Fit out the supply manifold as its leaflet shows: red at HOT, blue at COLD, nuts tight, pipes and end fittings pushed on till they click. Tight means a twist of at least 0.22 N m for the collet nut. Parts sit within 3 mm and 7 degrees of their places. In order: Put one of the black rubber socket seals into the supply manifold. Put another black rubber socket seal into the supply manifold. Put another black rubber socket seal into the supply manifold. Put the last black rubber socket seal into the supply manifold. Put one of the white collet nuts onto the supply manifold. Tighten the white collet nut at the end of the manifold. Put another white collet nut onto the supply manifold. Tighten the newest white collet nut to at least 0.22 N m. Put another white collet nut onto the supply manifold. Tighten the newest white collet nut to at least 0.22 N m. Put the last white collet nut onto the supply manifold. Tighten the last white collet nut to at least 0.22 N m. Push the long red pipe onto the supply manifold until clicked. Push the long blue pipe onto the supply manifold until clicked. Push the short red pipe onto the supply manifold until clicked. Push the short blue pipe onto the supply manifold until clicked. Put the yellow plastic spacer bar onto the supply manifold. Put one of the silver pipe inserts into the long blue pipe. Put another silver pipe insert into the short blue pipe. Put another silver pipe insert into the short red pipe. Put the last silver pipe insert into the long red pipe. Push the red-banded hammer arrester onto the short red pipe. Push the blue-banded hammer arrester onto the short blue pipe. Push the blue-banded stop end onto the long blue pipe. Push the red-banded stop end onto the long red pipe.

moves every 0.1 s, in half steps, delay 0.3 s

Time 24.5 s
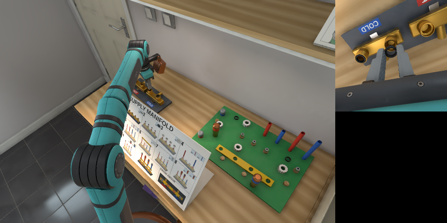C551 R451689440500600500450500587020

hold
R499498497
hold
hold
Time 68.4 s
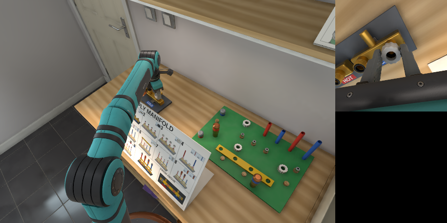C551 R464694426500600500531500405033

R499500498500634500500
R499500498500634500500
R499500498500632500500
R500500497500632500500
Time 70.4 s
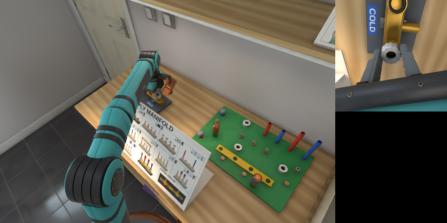C551 R464695426500600500564500577033

R501500498500570500500
R500500498500530500510
hold
hold
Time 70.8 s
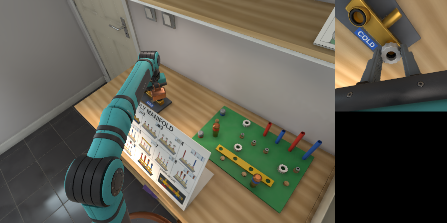C551 R464695426500600500599500513033

hold
R500494496500478500500
R500494496500436500500
R500492498500396500500
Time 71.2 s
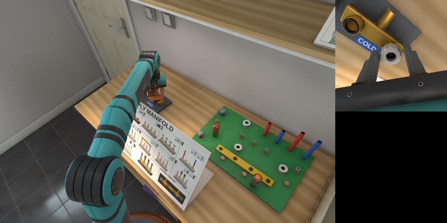C551 R464695426500600500600500506043

R498494498500374500500
R499496497500370500500
R499498497500368500500
R500496497500368500500
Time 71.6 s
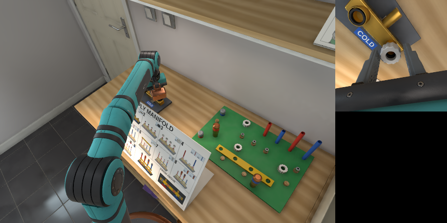C551 R464695426500600500593500536043

R499496498500368500500
R499496498500368500500
R500498498502368500500
R500498496502368500500
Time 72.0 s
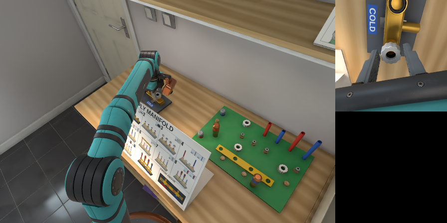C551 R464695426500600500538500593043

R501496496502368500500
R499496497500368500500
R500496497500368500500
R500498497500368500500
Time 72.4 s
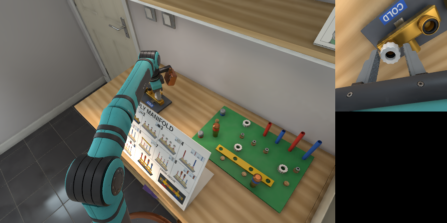C551 R464695426500600500458500591043

R501496497500368500500
R501496497500368500500
R500496498500368500500
R500498498500370500500
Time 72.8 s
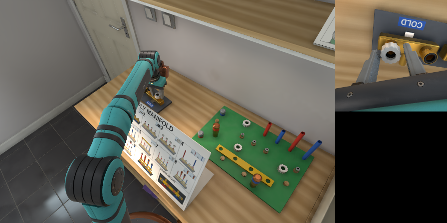C551 R464695426500600500405500532043

R499498498500370500500
R499498497500368500500
R500496497500368500500
R500496497500368500500
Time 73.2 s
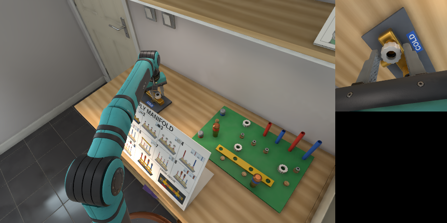C551 R464694426501600500412500453043

R501496497498368501500
R499496498498368501500
R500496498500368500500
R500498498500368500500
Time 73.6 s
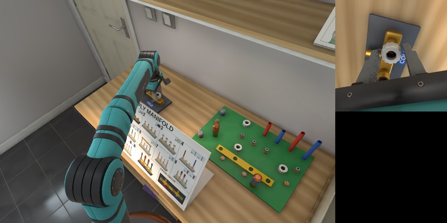C551 R464694426501600500474501404043

R499498496500368500500
R499498497500372500500
R500496497500406500500
R500496497500450500481
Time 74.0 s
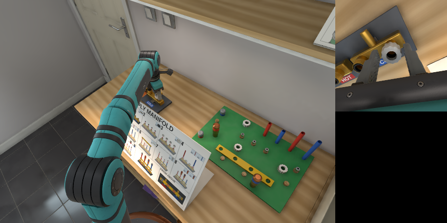C551 R464694426500600500552500415043

hold
hold
R499498498500500500500
hold
